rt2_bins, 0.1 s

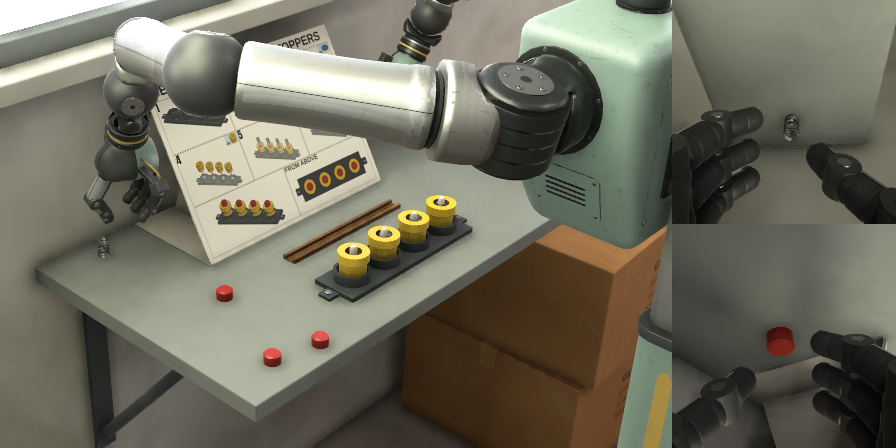R 689 -258 62, 12 49 -86, -95 32 5, 37, tips 0 -28 145, 23 26 146, 0 26 147, -23 26 147. L 687 338 110, 29 -9 -95, 16 99 -4, 30, tips 0 24 145, 23 -22 147, 0 -24 147, -23 -23 147. Base. Camera -557 1239 942, 58 -65 -49, -73 -68 3

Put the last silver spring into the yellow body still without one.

0 128 128 128 128 128 128 180 128 128 128 128 128 128 128 128 128 128 128 128 140 128 121 128 126 138 193 128 128 128 128 128 128 128 128 128 128 128 128 128 128 128
